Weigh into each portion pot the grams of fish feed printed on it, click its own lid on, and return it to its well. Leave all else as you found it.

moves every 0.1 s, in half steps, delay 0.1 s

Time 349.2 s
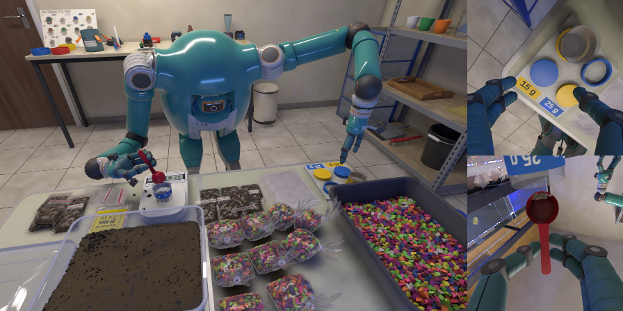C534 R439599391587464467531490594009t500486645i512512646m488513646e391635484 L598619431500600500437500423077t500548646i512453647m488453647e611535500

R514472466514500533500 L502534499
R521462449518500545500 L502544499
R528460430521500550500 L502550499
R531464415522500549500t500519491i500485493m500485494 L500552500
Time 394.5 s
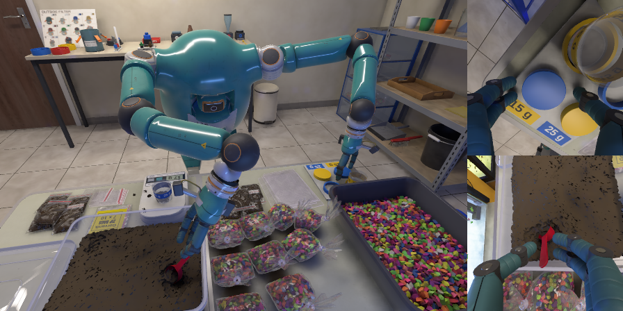C534 R477609332451583474484521597020t500481644i512517646m488518646e443563388 L599637431500600500437500423077t500548646i512453647m488453647e613543495

R505502497500502509500t500499501i500501501m500501501
Rt500498501i500502501m500502501
hold
R500500500
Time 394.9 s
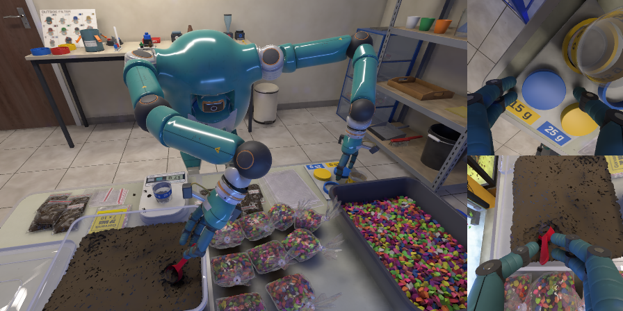C534 R478609331445580475484519597017t500482644i512516646m488516646e450563391 L599637431500600500437500423077t500548646i512453647m488453647e613543495

hold
hold
hold
hold
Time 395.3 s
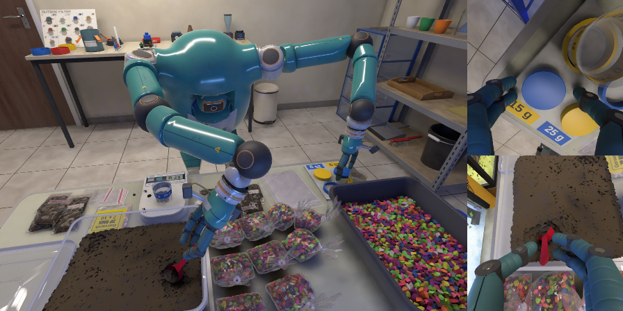C534 R478609331445580475484519597020t500481645i512518647m488518647e450563391 L599637431500600500437500423077t500548646i512453647m488453647e613543495

hold
hold
hold
hold
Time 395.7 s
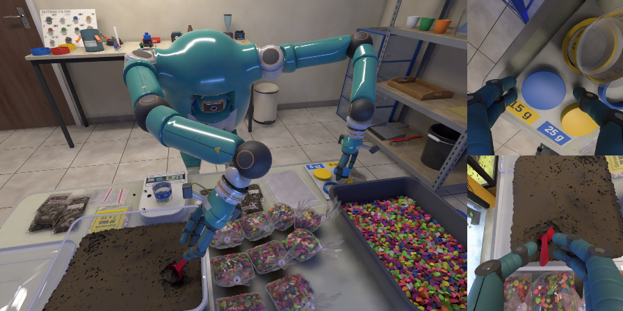C534 R478609331445580475484519597020t500481645i512518647m488518647e450563391 L599637431500600500437500423077t500548646i512453647m488453647e613543495

hold
hold
hold
hold
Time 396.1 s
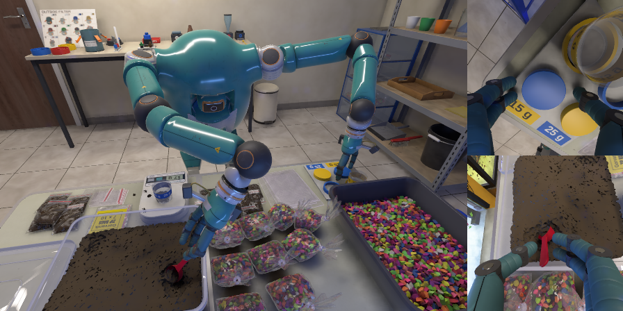C534 R478609331445580475484519597020t500481645i512518647m488518647e450563391 L599637431500600500437500423077t500548646i512453647m488453647e613543495

hold
hold
hold
hold
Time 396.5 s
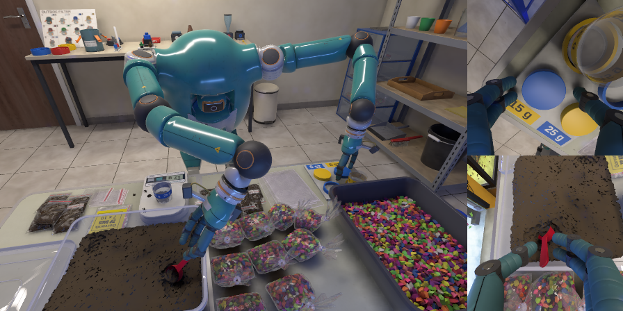C534 R478609331445580475484519597020t500481645i512518647m488518647e450563391 L599637431500600500437500423077t500548646i512453647m488453647e613543495

hold
hold
hold
hold
hold
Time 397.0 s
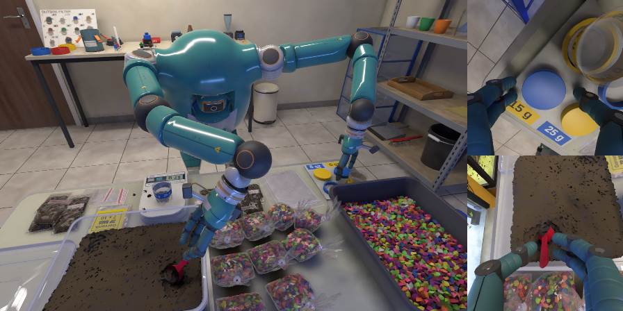C534 R478609331445580475484519597020t500481645i512518647m488518647e450563391 L599637431500600500437500423077t500548646i512453647m488453647e613543495

hold
hold
hold
hold
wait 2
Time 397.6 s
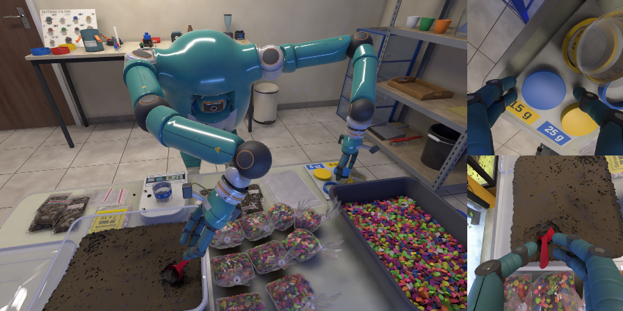C534 R478609331445580475484519597020t500481645i512518647m488518647e450563391 L599637431500600500437500423077t500548646i512453647m488453647e613543495

hold
hold
hold
hold
hold
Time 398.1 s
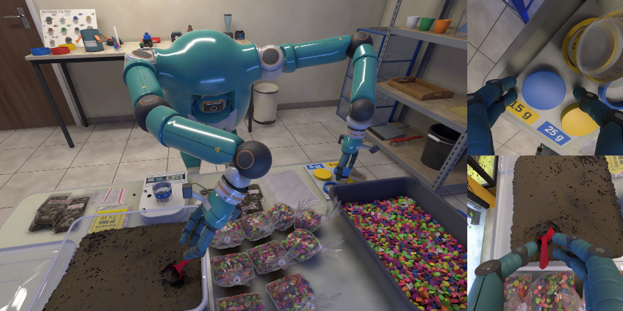C534 R478609331445580475484519597020t500481645i512518647m488518647e450563391 L599637431500600500437500423077t500548646i512453647m488453647e613543495

hold
hold
hold
hold
hold
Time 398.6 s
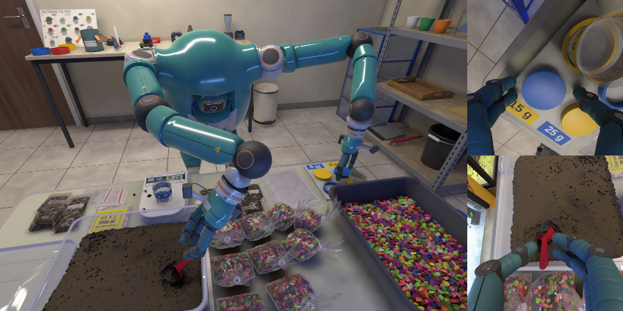C534 R478609331445580475484519597020t500481645i512518647m488518647e450563391 L599637431500600500437500423077t500548646i512453647m488453647e613543495

hold
hold
hold
hold
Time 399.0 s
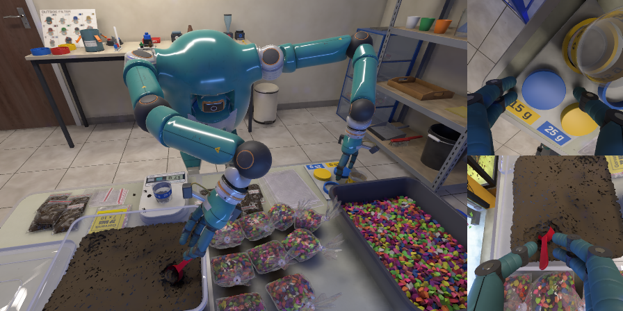C534 R478609331445580475484519597020t500481645i512518647m488518647e450563391 L599637431500600500437500423077t500548646i512453647m488453647e613543495

hold
hold
R508508498t500501500i500498500m500498500
R513516496i500498499
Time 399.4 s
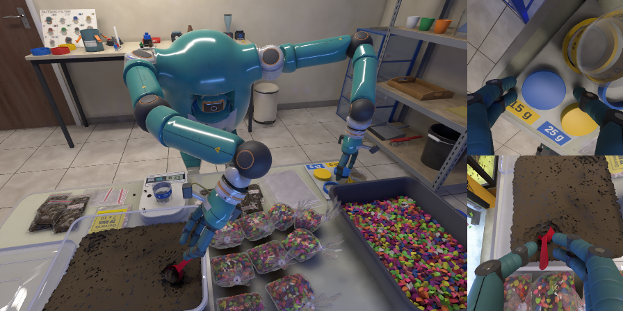C534 R478609331445580475484519597020t500481645i512518647m488518647e450563391 L599637431500600500437500423077t500548646i512453647m488453647e613543495

R516516496t500506498i500495498m500495498
R512512496t500501500i500498500m500499500
R506506499t500505499i500496499m500496499
R502502499t500499501i500501501m500500501
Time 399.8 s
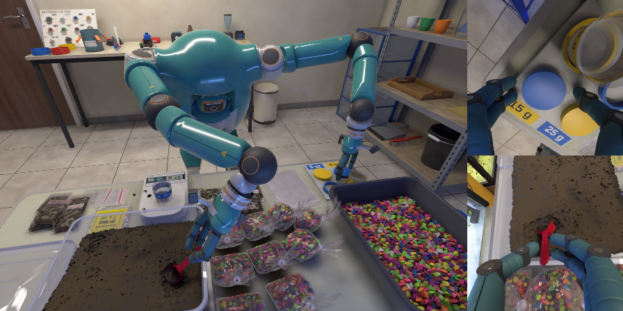C534 R481612331445580475484519597013t500484644i512514646m488515646e456564394 L599637431500600500437500423077t500548646i512453647m488453647e613543495

Rt500505499i500497499m500496499
Rt500498501i500502501m500502501
Ri500502501
hold
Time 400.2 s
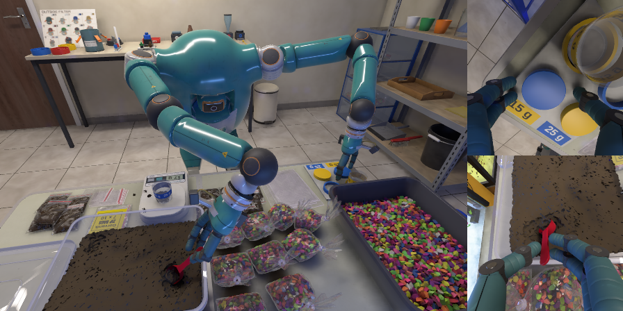C534 R481613331445580475484519597010t500486644i512513646m488513646e456564394 L599637431500600500437500423077t500548646i512453647m488453647e613543495

hold
Rt500503500i500496500m500496500
Rt500504500i500495500m500495500
Rt500504500i500495500m500495500
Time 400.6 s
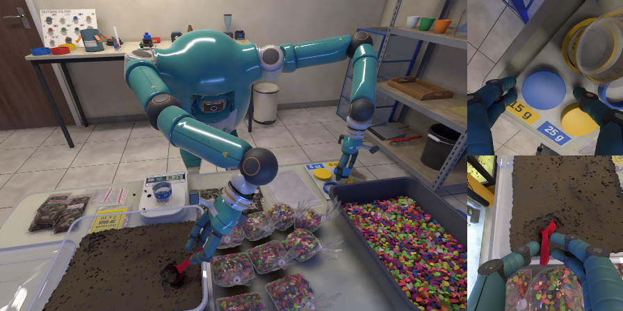C534 R481613331445580475484519597014t500484645i512515647m488515647e456564394 L599637431500600500437500423077t500548646i512453647m488453647e613543495

Rt500504501i500495500m500495500
Rt500504501i500495500m500495500
Rt500505500i500495500m500495500
Rt500506500i500495500m500495500
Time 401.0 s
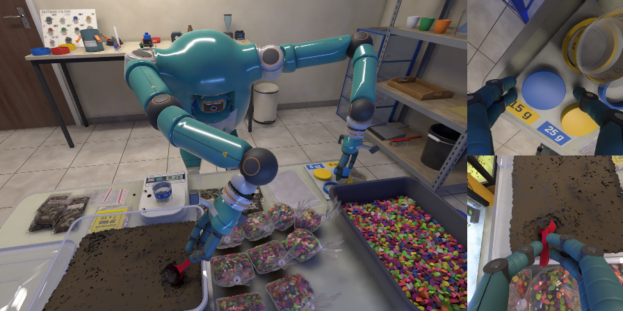C534 R481613331445580475484519597003t500489646i512509647m488509647e456564394 L599637431500600500437500423077t500548646i512453647m488453647e613543495

Rt500507497i500495498m500495498
Rt500515492i500488494m500488494
Rt500522486i500483490m500481489
Rt500522486i500483491m500480489
